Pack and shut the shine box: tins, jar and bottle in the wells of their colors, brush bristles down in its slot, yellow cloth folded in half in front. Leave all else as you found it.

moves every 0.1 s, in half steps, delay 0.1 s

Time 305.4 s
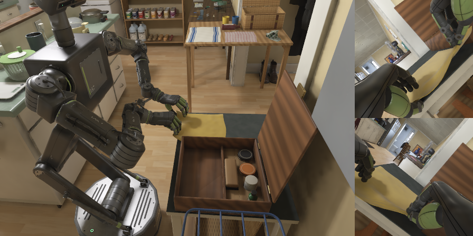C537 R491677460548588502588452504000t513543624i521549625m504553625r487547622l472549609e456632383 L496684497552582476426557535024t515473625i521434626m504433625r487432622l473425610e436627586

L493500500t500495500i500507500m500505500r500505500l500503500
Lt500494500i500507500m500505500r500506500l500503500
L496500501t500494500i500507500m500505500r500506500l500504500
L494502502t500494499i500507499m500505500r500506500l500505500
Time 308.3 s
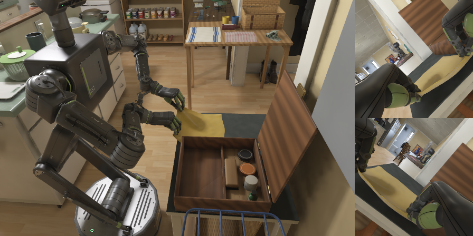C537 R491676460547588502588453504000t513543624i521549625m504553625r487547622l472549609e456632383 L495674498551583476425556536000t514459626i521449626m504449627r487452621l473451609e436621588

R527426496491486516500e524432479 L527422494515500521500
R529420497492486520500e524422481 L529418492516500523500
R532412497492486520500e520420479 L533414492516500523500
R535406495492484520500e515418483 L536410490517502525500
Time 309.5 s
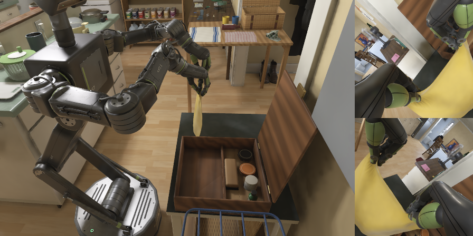C537 R519623456515599499594486530000t513544624i521549625m504554625r487547622l472549609e463590376 L523622494514599498413514547000t514459626i521449626m504449627r487453621l473451609e465601575

R557426470500498507500 L556428469502502506500e551464441
R556434454500498507500e499482506 L554438451502502506500e554462429
R546452432501500504500e491484487 L542456430502500506500e552468421
R531472414501500504500e484490470 L528474413501500504500
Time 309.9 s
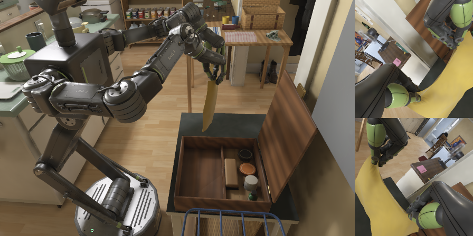C537 R532609449509600499594492532000t513544624i521549625m504554625r487547622l472549609e464583379 L536608486509600499413508549000t514459626i521449626m504449627r487453621l473451609e476593562

R521482403e478498457 L519484404499500503500
R514496401499500503500 L515494402499500503500
R514498401499500503500 L513496402501500502500
R513500402499500503500 L511498403501500502500
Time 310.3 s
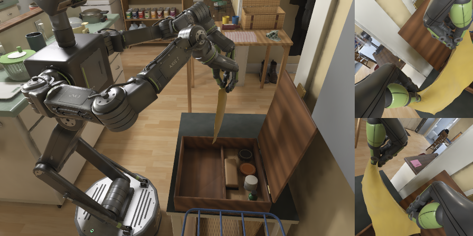C537 R537606428506600500595495532000t513544624i521549625m504554625r487547622l472549609e459582370 L541606465505600499413505549000t514459626i521449626m504449627r487453621l473451609e485589544

R513500402499500503500 L511498403499500503500
R511498403501500504500 L512498404499500503500
R512498404 L512500404499500503500
R512500404499502503500e486500483 L512500404499500503500e495478397
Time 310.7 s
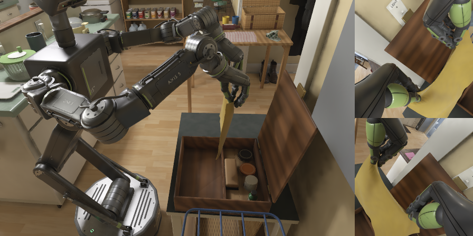C537 R540606406503600500595497532000t513544624i521549625m504554625r487547622l472549609e455585363 L544606443502600500413502549000t514459626i521449626m504449627r487453621l473451609e489586523

R508512409e485504481 L508512412
R502526418499500503500e485514481 L500528422500498500500m501508496
R491546438 L488546440
R480560456 L478560457
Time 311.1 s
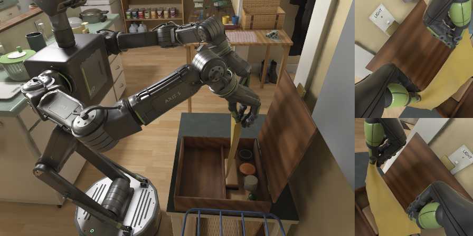C537 R541611387501600501595499532000t513544624i521549625m504554625r487547622l472549609e451586358 L545610424500600500413500549000t514459626i521449626m504449627r487453621l473451609e487584503

R460558477 L459560479
R441546495 L439548496
R426538505 L425538508
R421536508 L422536510
